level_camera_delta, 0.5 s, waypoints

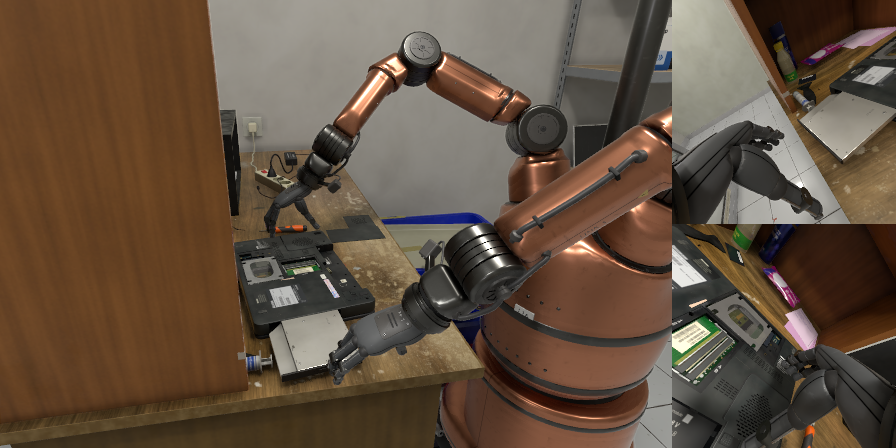R -104 412 901, 3 100 1, -98 3 -17, 81, tips 13 -21 97, 17 81 106, 3 79 105, -10 78 102. L 45 409 474, -8 93 35, 96 -2 27, 81, tips 13 10 103, 18 -89 104, 3 -89 105, -11 -90 102. Camera 483, 0 40 92, 100 0 0

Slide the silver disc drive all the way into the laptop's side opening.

R496527515500500500487t500518508i500492500m500494500r500496500 L478541514501500501500
